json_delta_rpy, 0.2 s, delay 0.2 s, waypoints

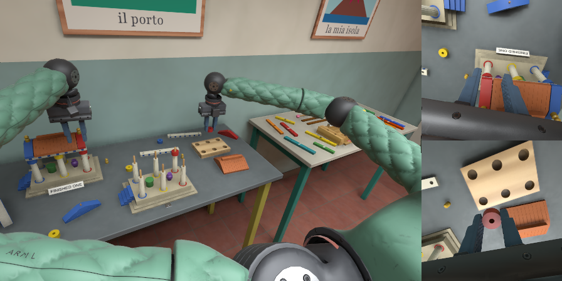R 830 169 142, 1 0 -100, 18 -98 0, 26. L 665 660 211, 0 0 -100, -17 98 0, 32. Camera -58 411 651, 82 -23 -53, -21 -97 9

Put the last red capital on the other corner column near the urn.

{"right": {"position": {"x": -83.7, "y": 53.9, "z": 29.2}, "rotation": {"roll": -0.1, "pitch": 0.6, "yaw": 0.0}, "grip": 0.15}, "left": {"position": {"x": 0.3, "y": -0.3, "z": 0.0}, "rotation": {"roll": -0.2, "pitch": 0.7, "yaw": 0.1}}}
